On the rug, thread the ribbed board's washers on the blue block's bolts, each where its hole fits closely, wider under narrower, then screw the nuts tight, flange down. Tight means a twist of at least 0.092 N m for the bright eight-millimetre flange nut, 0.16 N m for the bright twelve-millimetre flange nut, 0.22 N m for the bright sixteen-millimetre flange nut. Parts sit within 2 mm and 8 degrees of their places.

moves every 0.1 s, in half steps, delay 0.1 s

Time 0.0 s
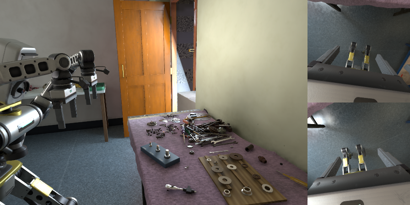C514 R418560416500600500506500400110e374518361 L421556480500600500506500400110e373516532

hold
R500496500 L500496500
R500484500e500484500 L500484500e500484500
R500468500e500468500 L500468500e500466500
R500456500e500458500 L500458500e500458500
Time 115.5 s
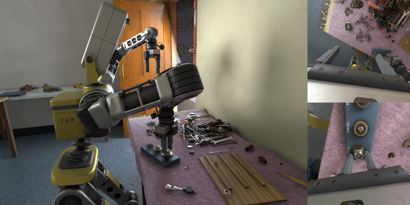C514 R511605438500600500552500585034e520520373 L497528527500600500550500413110e439501559

R500502500500394500500
R500502500500394500500
R500500500500396500500e501504497
R500500500500396500500
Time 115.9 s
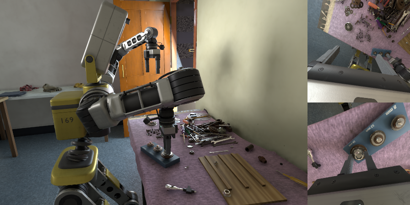C514 R511606438500600500474500597034e520523372 L497528527500600500550500413110e439501559

R500500500500394500500
R500500500500394500500
R500500500500394500500e501504497
R500500500500394500500
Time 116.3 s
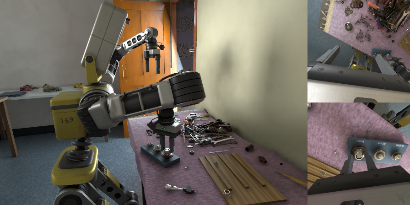C514 R511606438500600500413500549034e521525371 L497528527500600500550500413110e439501559

R500500500500394500500
R500500500500394500500
R500500500500394500500e500504500
R500500500500394500500
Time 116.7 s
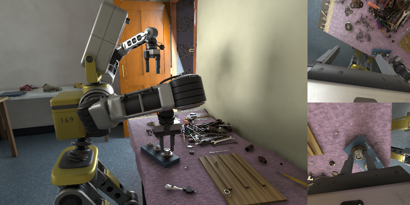C514 R511606438500600500404500471034e521526371 L497528527500600500550500413110e439501559

R500500500500396500500
R500500500498396501500
R500500500498394501500e502504499
R500500500500394500500
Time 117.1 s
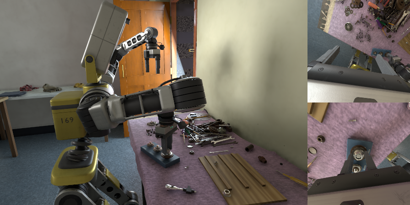C514 R511606438500600500454500411034e521528370 L497528527500600500550500413110e439501559

R500500500500394500500
R500500500500394500500e500502500
R500500500500394500500
R498500501500394500500
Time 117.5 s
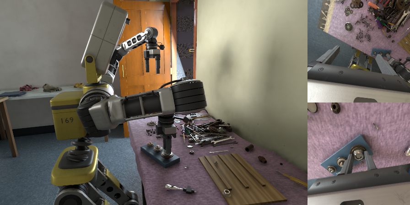C514 R511606438500600500533500406034e521529370 L497528527500600500550500413110e439501559

R500500500500402500500
R500500500500440500500e500498500
R500500500500480500500
R500500500500496500500
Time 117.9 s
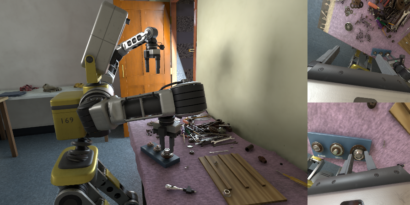C514 R511606438500600500584500446034e522530370 L497528527500600500550500413110e439501559

R500500500500500500466
hold
hold
hold
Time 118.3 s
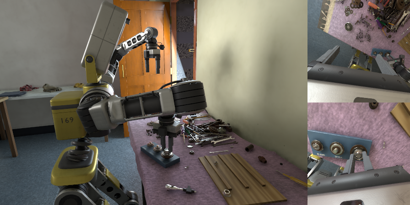C514 R511606438500600500585500447023e522530370 L497528527500600500550500413110e439501559

R500500500500508500500
R500500500500546500500
R500500500500586500500
R500500500500604500500e499492503
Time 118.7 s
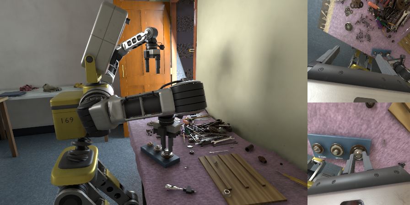C514 R511606438500600500576500435023e522530370 L497528527500600500550500413110e439501559

R500500500500606500500
R500500500500608500500
R500500500500608500500e499494503
R500500500500608500500
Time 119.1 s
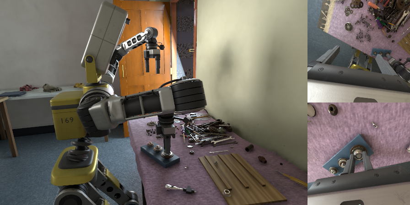C514 R511606438500600500506500400023e521529370 L497528527500600500550500413110e439501559

R500500500500608500500
R500500500500608500500e499490503
R500500500500608500500
R499500498500608500500
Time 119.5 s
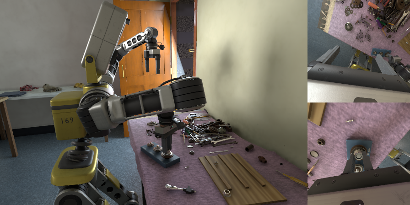C514 R511606438500600500439500421023e521527371 L497528527500600500550500413110e439501559

R499500498500608500500e498492501
R499500498500608500500
R499500498500608500500
R499500498500608500500e497488503
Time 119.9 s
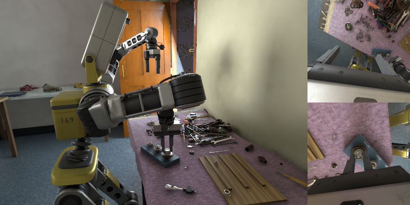C514 R511606438500600500400500502023e521526371 L497528528500600500550500413110e439501559

R499500498500606500500
R499500498500606500500
R499500498500608500500
R499500498500608500500e497488503
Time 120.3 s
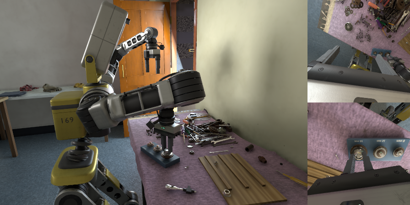C514 R511606438500600500433500574023e521524372 L497528527500600500550500413110e439501559

R499500498500608500500
R499500498500608500500
R499500498500608500500
R499500498500608500500e496486506
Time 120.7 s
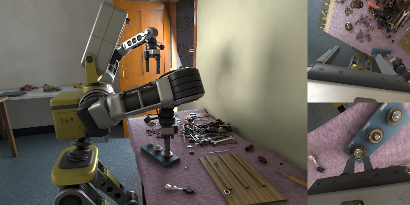C514 R511606438500600500498500600023e520522372 L497528527500600500550500413110e439501559

R500500500500604500500
R500500500500586500500
R500500500500562500500
R500500500500534500500
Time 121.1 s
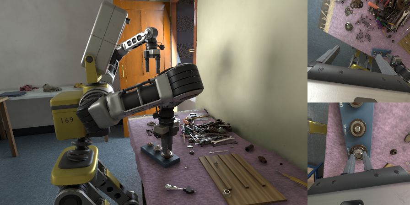C514 R511606438500600500574500567023e520520373 L497528527500600500550500413110e439501559

hold
hold
R500498500500506500513
hold
R500500500500504500500
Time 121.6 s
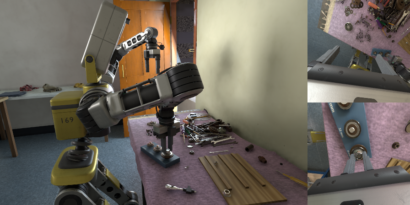C514 R511606438500600500582500557023e520520373 L497528527500600500550500413110e439501559

hold
hold
hold
R500496500
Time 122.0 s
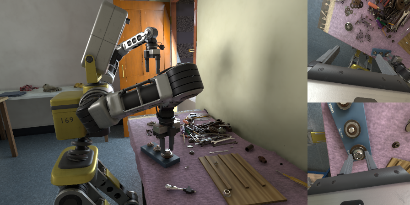C514 R511606438500600500583500556036e520520373 L497528527500600500550500413110e439501559

R500478500
R503460497500498500493
R520462475500480500500
R541474451500458500500
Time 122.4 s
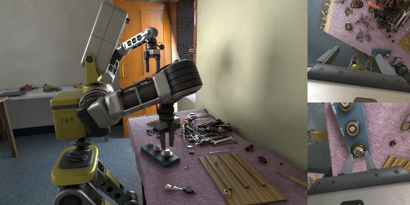C514 R512600437500600500581500558029e518518372 L497528528500600500550500413110e439501559

R555486434500440500500
R561494428500428500500e471520428
R564500424498426501500
R563500422499426498500
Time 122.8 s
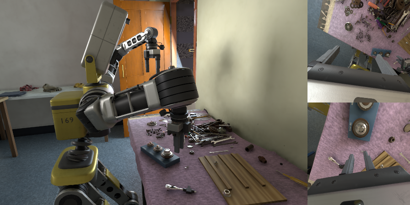C514 R522598425500600501553500585029e513521356 L497528527500600500550500413110e439501559

R563500422499428498500
R565500422500432500500
R566500423500434500500
R564502424499436498500e481516475
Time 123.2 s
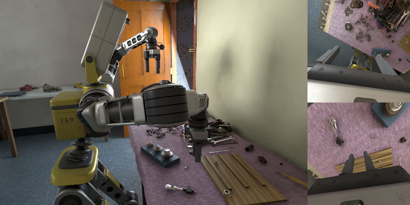C514 R539597405499600501496499600029e506527344 L497528527500600500550500413110e439501559

R563504427499432498500e483510479
R560510430499428498500
R551528438497436499500
R542540450500448500500
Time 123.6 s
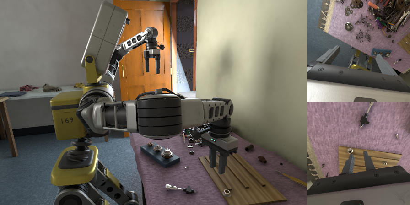C514 R552599389500600500447500585029e502531339 L497528527500600500550500413110e439501559

R527544470500464500500
R512540487499478498500
R503524497499490498500
hold
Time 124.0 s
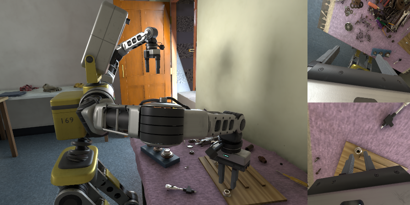C514 R557608383500600500429500570029e503535338 L497528527500600500550500413110e439501559

hold
hold
R500516500500498500500
R501532497
R501534497
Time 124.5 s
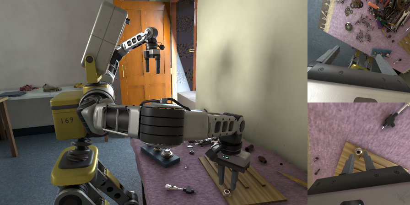C514 R557610383500600500428500570029e503536338 L497528527500600500550500413110e439501559

R500524500
R498512501
R500504500500500500471
R500500500
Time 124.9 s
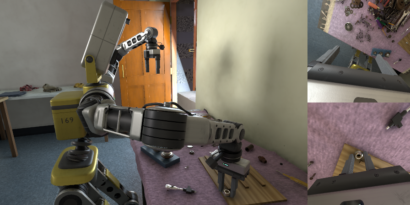C514 R557615383500600500428500569029e504537339 L497528527500600500550500413110e439501559

hold
hold
R500494500
R500474500
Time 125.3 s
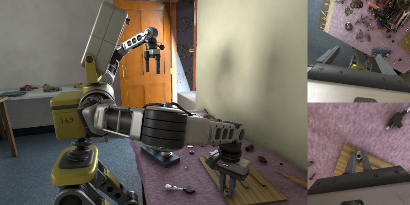C514 R557615383500600500428500569018e504538339 L497528527500600500550500413110e439501559

R499450503e492478497
R488432518500498500500
R475426534500490500500
R472448537500458500500
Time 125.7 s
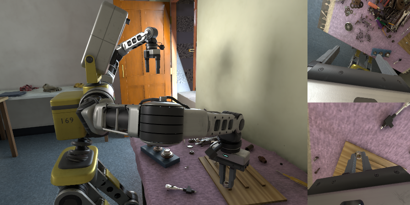C514 R556606385500600500428500569018e503534338 L497528527500600500550500413110e439501559

R473474535498426501500
R471490540499410503500
R467494546501408502500e508492510
R463498552500410500500e509486511
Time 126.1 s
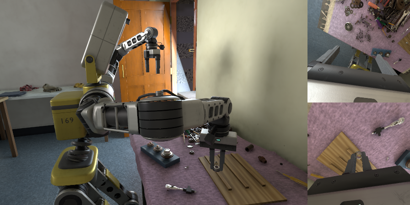C514 R549598393500600500404500527018e503532339 L497528527500600500550500413110e439501559

R458500556500410500500
R457500559501410502500
R457500559501410502500
R457500559500410500500
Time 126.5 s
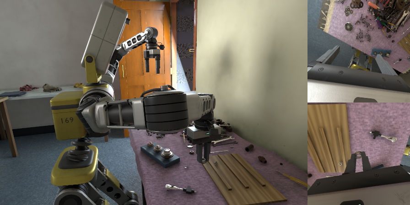C514 R541598405500600500409500459018e506530343 L497528527500600500550500413110e439501559

R457500559500410500500e524492531
R457500559501410502500e523488536
R457500559501410502500e525490540
R457500559502410499500e525494546
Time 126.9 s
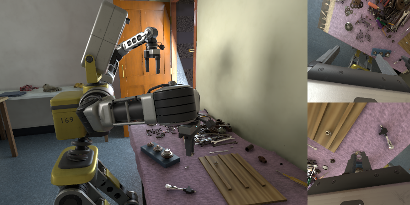C514 R531598418500600499456499410018e512528350 L497528527500600500550500413110e439501559

R455500559500408500500e527496550
R455500559500408500500e526498552
R456500561501410502500e525498557
R457500559501410502500e523500557
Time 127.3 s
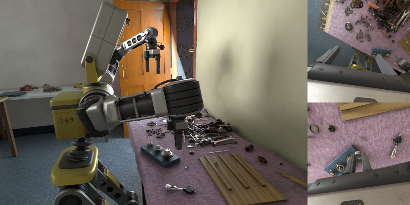C514 R521598431501600500524499403018e518527361 L497528527500600500550500413110e439501559

R458500556500410500500e520500561
R462500550500410500500e516502556
R468502543501412502500e513506549
R473502539501416502500e511506543
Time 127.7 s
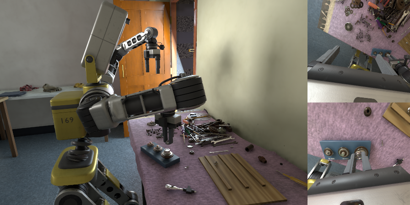C514 R512598444500600499581499441018e522527374 L497528527500600500550500413110e439501559

R474504537502426499500
R475510534502450499500
R476512531500476500500
R485508521500492500500
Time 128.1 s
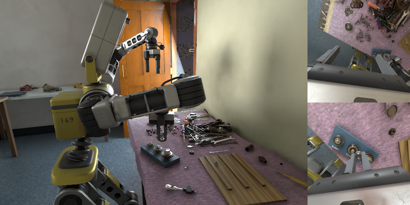C514 R507598451500600500599500488018e524529384 L497528527500600500550500413110e439501559

hold
hold
hold
R493508494500494500500
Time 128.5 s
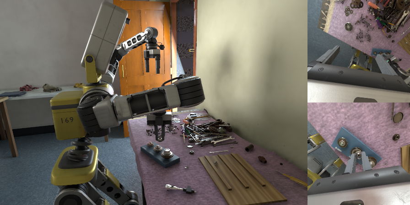C514 R504600455500600500600500494018e525529387 L497528527500600500550500413110e439501559

R487514488500488500500
R487514488500488500500
R492514490500490500500
R493514494
